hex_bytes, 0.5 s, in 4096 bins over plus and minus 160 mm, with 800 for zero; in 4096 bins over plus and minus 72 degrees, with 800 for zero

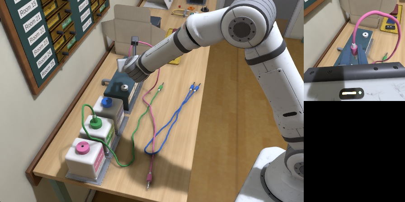R -81 605 852, -19 48 85, 98 3 20, 14. Camera 825, 1 69 72, 100 -1 0

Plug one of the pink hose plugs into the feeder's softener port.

73F8A2BAE81C8847D0FFF
